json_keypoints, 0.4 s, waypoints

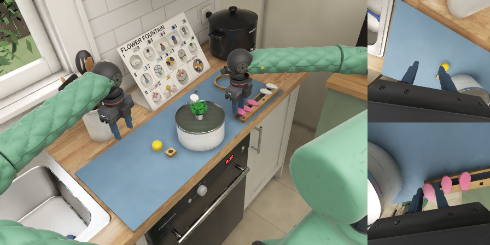R 680 -165 63, 0 0 -100, 37 -93 0, 29. L 686 280 159, -1 0 -100, 56 -83 0, 50. Camera -57 337 799, 70 -26 -67, -42 -90 -10
{"right": {"points": [680.3, -164.3, 182.8, 671.0, -142.0, 62.8, 689.1, -187.3, 62.9]}, "left": {"points": [686.2, 279.9, 279.5, 705.3, 251.1, 159.3, 665.8, 309.1, 159.6]}}

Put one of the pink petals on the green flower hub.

{"right": {"points": [687.7, -96.5, 310.0, 682.6, -88.1, 190.0, 693.1, -105.1, 190.0]}, "left": {"points": [686.0, 280.5, 279.5, 705.1, 251.6, 159.3, 665.6, 309.6, 159.6]}}
